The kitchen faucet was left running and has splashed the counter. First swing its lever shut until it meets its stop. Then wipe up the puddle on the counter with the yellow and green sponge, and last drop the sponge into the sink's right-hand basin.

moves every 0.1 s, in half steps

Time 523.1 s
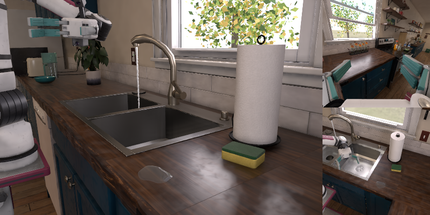C514 R438493406481508402402491518120e371451461

R499498498
hold
hold
R497496500
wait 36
R511504520504488505497
R522510539508476509500
R528510550510470510494
R529510551512468511494
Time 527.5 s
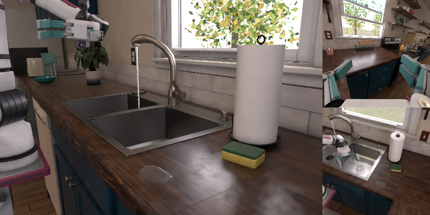C514 R443495413495512401401485503114e367451463

R530512553510466512500
R530512553510468512497
R530512553513468513500
R527512548512470511500
R515506531508480506500
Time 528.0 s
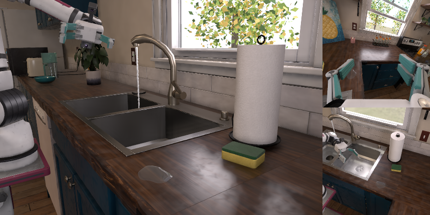C514 R451499427523523405407475472108e359451465

hold
Re501500489
R499498498500498500496
R511502517503488503500
R522508539508476509496
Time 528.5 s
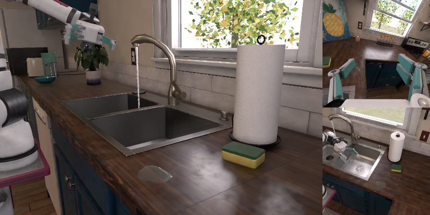C514 R453500430529525408410474465104e358451464

R528512552510470512500e486500486
R529512554510468512497e486500480
R530514553512466511500
R529512551512468511496
R528512552510468512500
